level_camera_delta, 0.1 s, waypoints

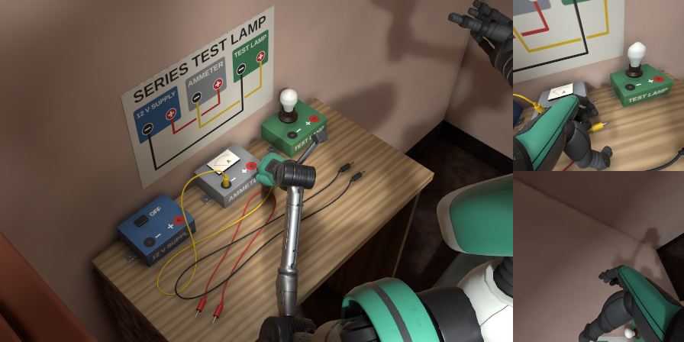R 378 649 942, -74 -12 66, 60 32 74, 96, tips 15 -12 123, 21 106 124, 4 106 125, -13 107 122, -28 104 102. L 60 1115 949, 29 90 33, 76 0 -65, 42, tips 15 -7 119, 16 -85 120, 6 -44 74, -10 -41 66, -21 -39 59. Base. Camera 1153, -1 76 65, 100 1 0

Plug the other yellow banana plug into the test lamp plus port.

R499500500500500500500 L498501500499500500501t500500500i499498500m500500500l500500500 B500500500
